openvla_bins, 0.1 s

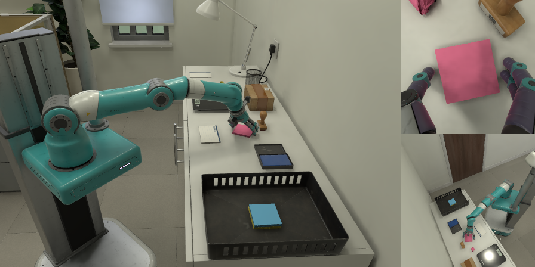R 179 -21 1242, 31 52 80, 83 26 -49, 90, tips 0 -53 122, 10 51 123, -10 51 123. Camera 1460, 1 -84 -54

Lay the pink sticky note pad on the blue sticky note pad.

128 128 128 128 128 128 191 128 128 128 128 128 128 128 128 128
